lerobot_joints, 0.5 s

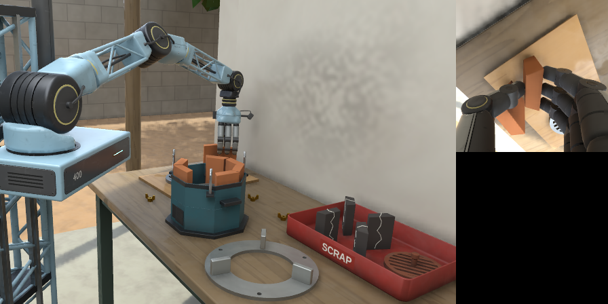R joints -85 72 -31 46 29 72 139, 323 859 108, 2 -8 -100, 23 -97 8, 20, tips 0 -22 174, 30 22 177, 0 22 177, -30 22 177. Torso joints 480. Base. Camera 679 -915 576, -19 95 -26, 98 21 5
{"j1.pos": -85.0, "j2.pos": 71.9, "j3.pos": -31.5, "j4.pos": 46.0, "j5.pos": 29.0, "j6.pos": 71.9, "j7.pos": 138.7, "grip.pos": 13, "thumb_x.pos": 0.0, "thumb_y.pos": -21.6, "thumb_z.pos": 174.4, "index_x.pos": 30.3, "index_y.pos": 21.8, "index_z.pos": 177.2, "middle_x.pos": 0.0, "middle_y.pos": 21.9, "middle_z.pos": 177.1, "ring_x.pos": -30.3, "ring_y.pos": 21.9, "ring_z.pos": 177.2, "t1.pos": 479.8, "forward.pos": 0.0, "left.pos": 0.0, "turn_left.pos": 0.0}

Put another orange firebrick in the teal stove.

{"j1.pos": -85.1, "j2.pos": 71.3, "j3.pos": -31.5, "j4.pos": 46.2, "j5.pos": 28.8, "j6.pos": 72.2, "j7.pos": 138.4, "grip.pos": 4, "thumb_x.pos": 0.0, "thumb_y.pos": 1.9, "thumb_z.pos": 163.7, "index_x.pos": 30.3, "index_y.pos": 8.2, "index_z.pos": 172.4, "middle_x.pos": 0.0, "middle_y.pos": 8.2, "middle_z.pos": 172.3, "ring_x.pos": -30.3, "ring_y.pos": 8.3, "ring_z.pos": 172.4, "t1.pos": 480.2, "forward.pos": 0.0, "left.pos": 0.0, "turn_left.pos": 0.0}
